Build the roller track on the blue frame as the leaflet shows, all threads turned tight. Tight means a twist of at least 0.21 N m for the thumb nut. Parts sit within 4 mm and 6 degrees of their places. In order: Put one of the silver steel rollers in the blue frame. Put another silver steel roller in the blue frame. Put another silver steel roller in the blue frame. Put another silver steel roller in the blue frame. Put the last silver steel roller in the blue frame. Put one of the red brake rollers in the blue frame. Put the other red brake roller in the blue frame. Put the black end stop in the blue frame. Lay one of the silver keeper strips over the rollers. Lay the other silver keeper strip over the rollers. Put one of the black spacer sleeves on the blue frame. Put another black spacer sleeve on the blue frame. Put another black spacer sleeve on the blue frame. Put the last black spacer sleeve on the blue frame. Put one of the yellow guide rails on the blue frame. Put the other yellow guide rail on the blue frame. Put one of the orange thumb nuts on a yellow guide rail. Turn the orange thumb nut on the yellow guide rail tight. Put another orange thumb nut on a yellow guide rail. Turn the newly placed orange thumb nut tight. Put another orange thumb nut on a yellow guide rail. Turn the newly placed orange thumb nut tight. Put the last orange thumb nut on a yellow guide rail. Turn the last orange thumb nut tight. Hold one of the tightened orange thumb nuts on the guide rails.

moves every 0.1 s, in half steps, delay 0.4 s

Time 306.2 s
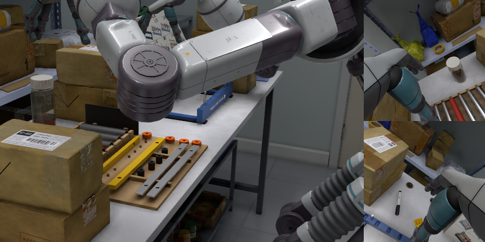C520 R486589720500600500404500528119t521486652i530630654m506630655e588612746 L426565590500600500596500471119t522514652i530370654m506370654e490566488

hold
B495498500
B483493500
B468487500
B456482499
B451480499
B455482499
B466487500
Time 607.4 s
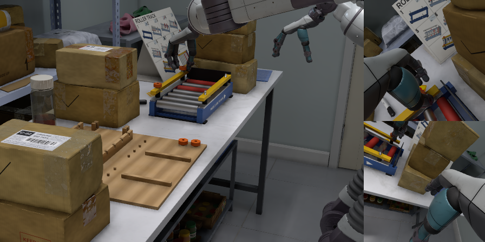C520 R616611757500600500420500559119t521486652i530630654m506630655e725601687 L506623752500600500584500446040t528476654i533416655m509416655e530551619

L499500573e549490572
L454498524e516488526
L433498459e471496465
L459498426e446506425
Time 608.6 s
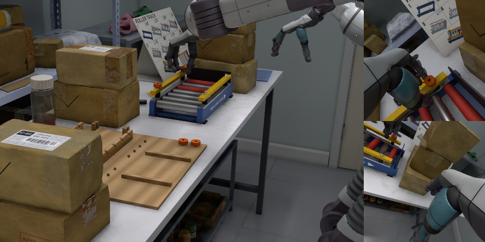C520 R614610756500600500419500559119t521486652i530630654m506630655e724600687 L510623747500600501585501447035t520468653i533410656m509415654e529552617

L503502423t493496499e449506427
L544500475t494493499e484506474
L567502541t499498500e527504539
L541502574e548494574
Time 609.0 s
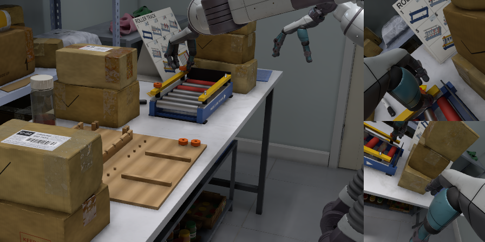C520 R616611757500600500420500559119t521486652i530630654m506630655e725601687 L507623755500600500584500446037t528473654i533416654m509415654e534551624

L499502573
L454498524
L433496459
L458498425
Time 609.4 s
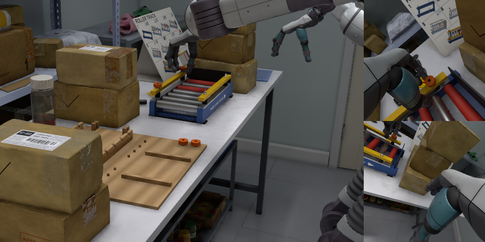C520 R614610756500600500419500559119t521486652i530630654m506630655e724601687 L510623747500600501585501447036t520468653i533410655m509415654e529552617

L500502424e450508425
L545502473t495492499
L567502541t499498500
L541500574
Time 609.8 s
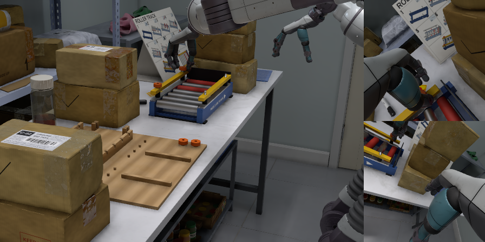C520 R616611757500600500420500559119t521486652i530630654m506630655e725601687 L507623755500600500584500446037t527473654i533415654m509415654e534551624

L499502573t501501500
L454498524e515484528
L433498459e468492466
L452496431e449500433
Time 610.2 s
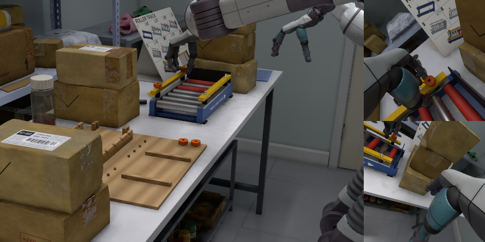C520 R614610756500600500419500559119t521486652i530630654m506630655e724601687 L510623747500600501585501447035t520468653i533410655m509415654e530553617

L487502442t493495499e461508444
L512498477t494491498
L519504498t499497499
Lt500499500
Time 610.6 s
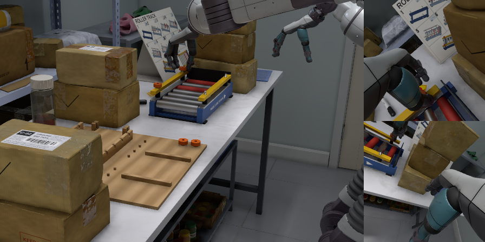C520 R616611757500600500420500559119t521486652i530630654m506630655e725601687 L506623752500600500584500446041t528477654i533415654m509415654e531551620

hold
hold
Lt501501500
hold
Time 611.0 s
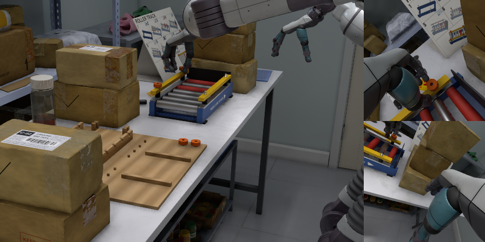C520 R615610756500600500419500559119t521486652i530630654m506630655e725601687 L506623747500600501584501446032t520468653i533415654m509415654e529552616

L500500500
hold
L499498497
hold
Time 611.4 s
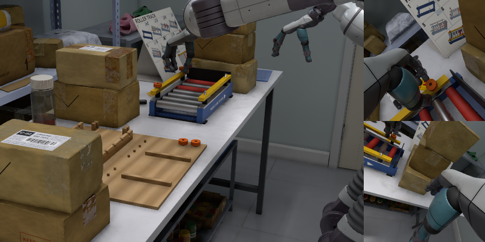C520 R615610756500600500419500559119t521486652i530630654m506630655e725601687 L506623747500600501584500446033t521468653i533415654m509415654e529552616

hold
L511500488
L524502483
L539502515
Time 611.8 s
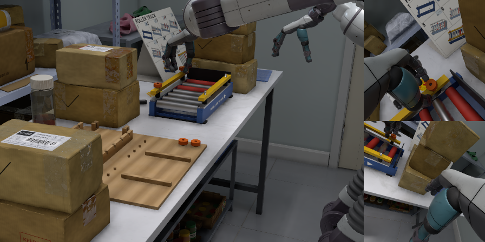C520 R615610756500600500419500559119t521486652i530630654m506630655e725601687 L506623747500600501584500446034t521469653i533415654m509415654e529552616

L543500560
L517500578e551488580
L471502557i500507499e535482558
L442498495i500502500e492488498
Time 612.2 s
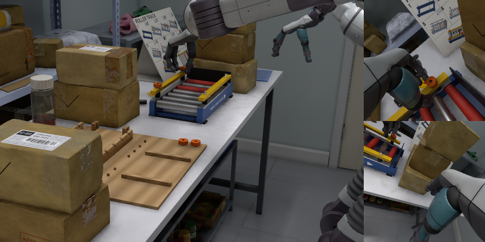C520 R615610756500600500419500559119t521486652i530630654m506630655e725601687 L508623744499600501584501446035t521469653i534412655m509415654e528553615

L441500439i500500501e454502441
L478498419i500499500
L521502441t492491499
L563500509500500500500
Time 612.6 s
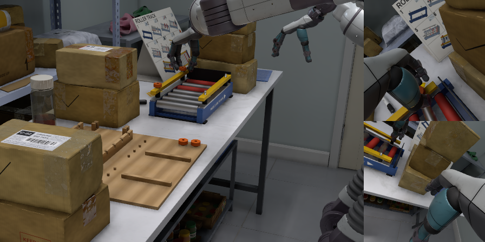C520 R615611757500600500419500559119t521486652i530630654m506630655e725601687 L510623756500600500584500446034t521469653i533415654m509415654e535551626

L560502564t500499500e543496562
L519500582e552486578
L472500555i500506499e536484557
L439500492e494492495
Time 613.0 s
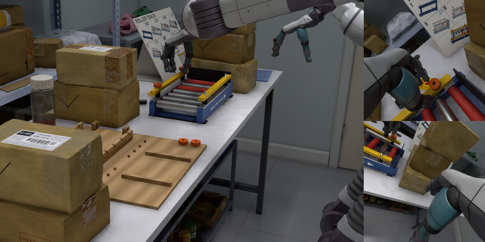C520 R614610756500600500419500559119t521486652i530630654m506630655e724601687 L507623744500600501584501446034t521469653i534415654m509415654e528553615

L440498436i500501500e455502439
L480498420e447510419
L521502441t491491499i500499500e465512442
L560502510t497496499e508508506
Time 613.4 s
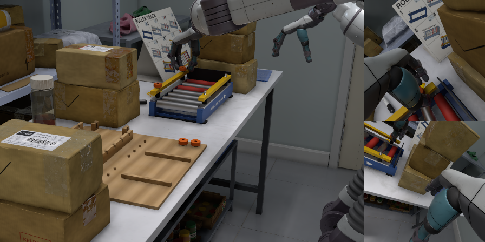C520 R615611757500600500420500559119t521486652i530630654m506630655e725601687 L510623756500600500585500447034t521469653i534415654m509415654e535551626

L558502563t500499500e542498559
L520500580i500502500
L472500555
L439500492
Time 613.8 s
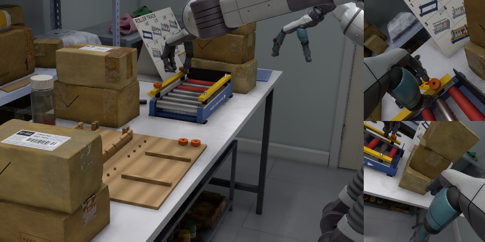C520 R615610756500600500419500559119t521486652i530630654m506630655e725601687 L506623744500600501585501447034t522470653i534416654m509415654e528552614

L440498438e454500441
L480500420e444506420
L523502442t492491498e463510441
L562502511t497496499e508508506
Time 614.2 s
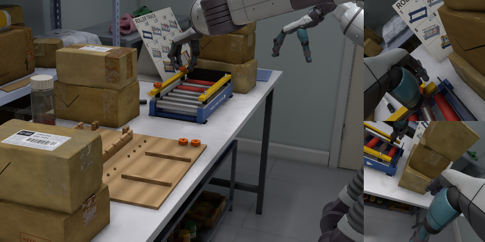C520 R616611757500600500420500559119t521486652i530630654m506630655e725601687 L509623757500600500584500447034t522470653i533415654m509415654e535551625

L558502563t499499500e542500559
L519498582t501500500e553488576
L472502555e537486555
L439500492t501500500e494492495
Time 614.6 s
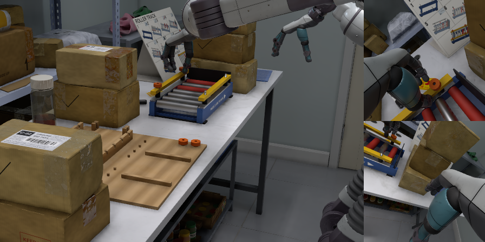C520 R614610756500600500419500559119t521486652i530630654m506630655e724601687 L507623744499600501585501447033t521469653i533415654m509415654e528553615

L440498436e455504439
L478498419t496498500e447510419
L521502441t491492499e463512441
L562502511e506508505
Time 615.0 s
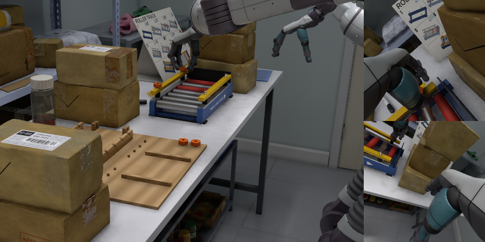C520 R615611757500600500420500559119t521486652i530630654m506630655e725601687 L510623756500600500584500447033t521468653i533415655m509415654e535551626

L558504563t500499500e542500559
L519500582e553488576
L472500555e539486556
L439500492e494494495
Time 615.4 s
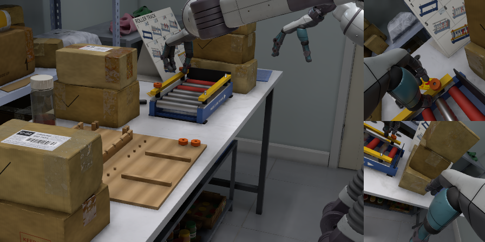C520 R614610756500600500419500559119t521486652i530630654m506630655e725601687 L506622744499600501585501447034t521470653i533415654m509415654e527552614

L440498436e455502439
L480500420e446510421
L521500441t491491498e465512442
L560502510t497496499e506508505
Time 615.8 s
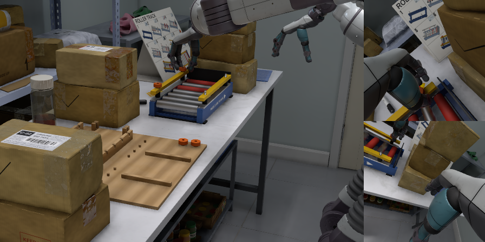C520 R615611757500600500419500559119t521486652i530630654m506630655e725601687 L510623756500600500584500447034t521469653i533415655m509415654e536551626

L558500563t500499500e542498559
L520502580e552490578
L474500556t501501500e539486556
L439500492e494494495
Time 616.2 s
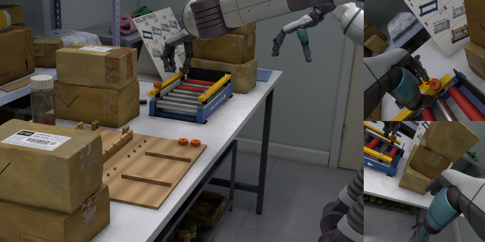C520 R614610756500600500419500559119t521486652i530630654m506630655e724601687 L507623744499600501585501447033t521469653i533415654m509415654e528553615

L439498440e456502442
L469500433e453506434
L498500456t491492499
L518500491t496494499
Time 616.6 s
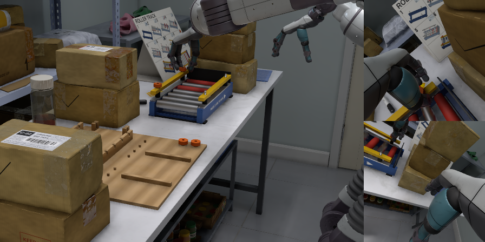C520 R616611757500600500420500559119t521486652i530630654m506630655e725601687 L509623757500600500584500447034t522469653i533415655m509415654e535551625

L513502502t499498500
hold
Lt501501500
L500500496
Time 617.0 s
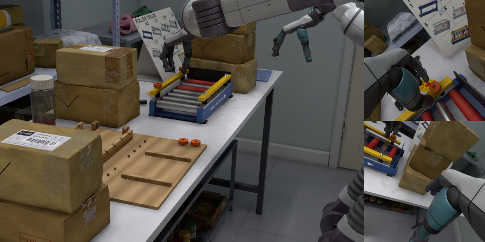C520 R615610756500600500419500559119t521486652i530630654m506630655e725601687 L504623746499600501585501447035t522470653i533415654m509415654e529552616

L510500485
L524500483
L541500521
L547500562e543496565
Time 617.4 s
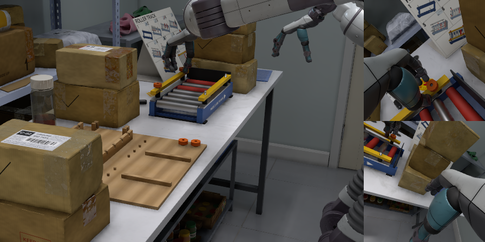C520 R615610757500600500419500559119t521486652i530630654m506630655e725601687 L506623747499600500585501447033t521468653i533415654m509415654e529552616

L529502566501490498500e551492573
L494500538500480500500i501507499e536492552
L476500499500474500500i500502500e516498522
L474498476500472500500i501500500e501502503
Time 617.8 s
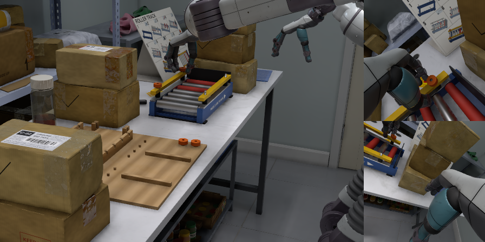C520 R615610756500600500419500559119t521486652i530630654m506630655e724601687 L510623747499600501585501447037t521469653i533409655m509415654e531553619

L483498476502472501500i500499500e503502504
L494500490500474500500
L501498503499482502500
hold
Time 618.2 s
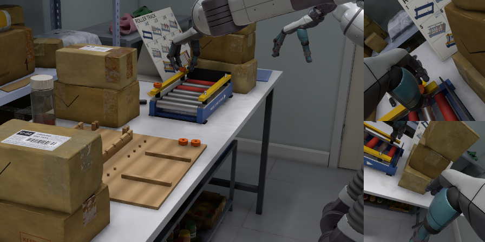C520 R615611757500600500420500559119t521486652i530630654m506630655e725601687 L510623753500600500591500459033t522469653i534416655m509415654e536552625

L500502500
hold
hold
hold
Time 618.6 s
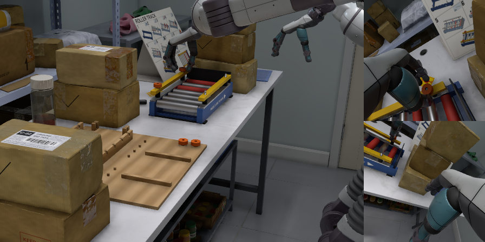C520 R615610756500600500419500559119t521486652i530630654m506630655e725600687 L508623750500600501596500473034t521470653i534415654m509415654e537552627

L501500503
hold
hold
L500500500
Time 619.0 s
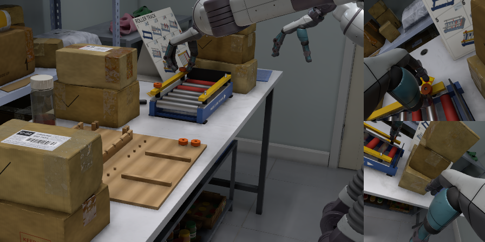C520 R615610756500600500419500559119t521486652i530630654m506630655e725601687 L508623750499600500597501474034t522470653i534415654m509415654e538552627

hold
hold
L503500499t500497500i500503500m500503500
L503498499t500496500i500505500m500505500
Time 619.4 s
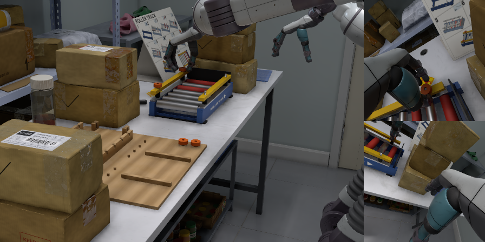C520 R615610756500600500419500559119t521486652i530630654m506630655e725601687 L508623751499600500597501474034t522469653i534415654m509415654e538552628

Lt500496500
L500500500t500496500i500505500m500505500
L500502500500506500500t499501500i500505500m500505500
L500500500500512500500i500505500m500505500
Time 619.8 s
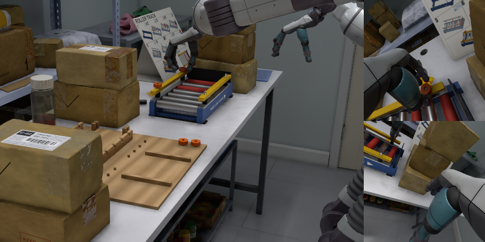C520 R615610756500600500419500559119t521486652i530630654m506630655e725601687 L509623751499600500597501474030t522468653i534418654m509418654e538553627

L498500499500524500500t500502500i499500500m500505500
L500500500501532498500i500499500m500505500
L501500498501536498500t500494499i499504499m500502499
L501500498501536498500t501482496i499510498m499506497e473494469
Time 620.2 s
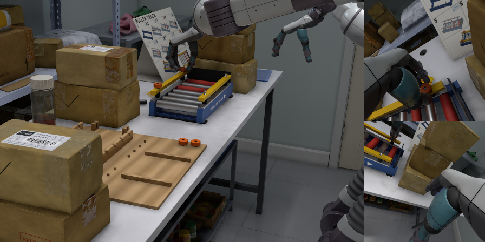C520 R615610756500600500419500559119t521486652i530630654m506630655e725601687 L509623751499600500596501471024t522467653i534422655m509423654e537553627

L502500501500538500500t501480495i498511497m499507496
L502500501500538500500t502480494i498513496m499508496
L502500501501538498500t501478493i498514495m500508496
L502498501501538498500t501475492i498516494m500509496
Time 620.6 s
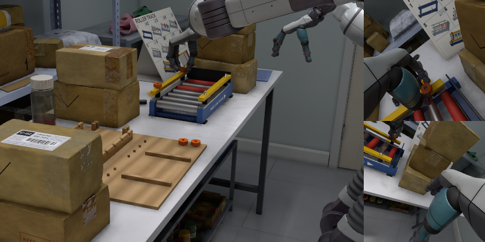C520 R615610756500600500419500559119t521486652i530630654m506630655e725601687 L508623750500600500587501451022t522466653i534422655m509426655e533553622

L502498501501538498500t500473490i498518493m500510495
L502498501501536498500t499471490i497519493e484492483
L504498502501528498500i497520493
L504498502500520500500t498472490m499508496
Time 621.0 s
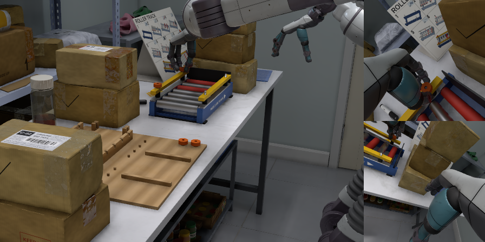C520 R615610756500600500419500559119t521486652i530630654m506630655e725600687 L508623750499600500572501430018t524464653i533422655m508429653e529552617

L504498502500516500500
L504498500501514498500
L504498500501514498500
L504498502500514500500t497472490
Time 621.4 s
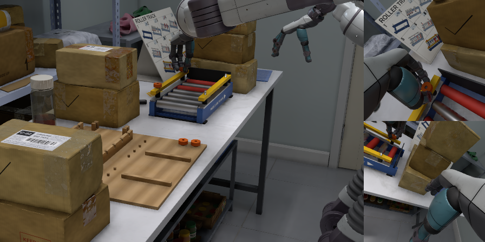C520 R615610756500600500419500559119t521486652i530630654m506630655e725601687 L508623750500600501554501416017t525463653i533422655m509430653e526551613

L500500500500498500500
hold
hold
Lt496472490m500507497
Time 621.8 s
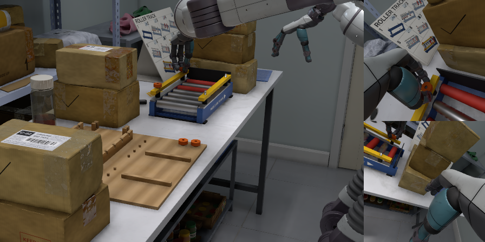C520 R615610756500600500419500559119t521486652i530630654m506630655e725601687 L508623750500600501547501412017t525463652i533421655m508430653e526551612

hold
Lt497479493i499516495m500505498
Lt499493498i500506499m500502499
Lt501500500i499500500m500500499
Lt501501500i499499500m500499500
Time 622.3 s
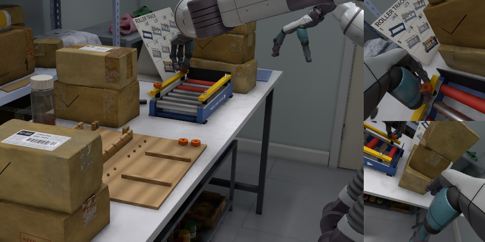C520 R615610756500600500419500559119t521486652i530630654m506630655e725601687 L508623750500600501549501413017t523463652i533422655m508430653e526551612

hold
Lt500501500i500499500m500499500
Lt500502500i500497500m500497500
Lt499507500i500494499m500489500
Lt498507500i501493499m500484501
Lt498505500i501496499m501488501
Lt498500500i501499500m501495501
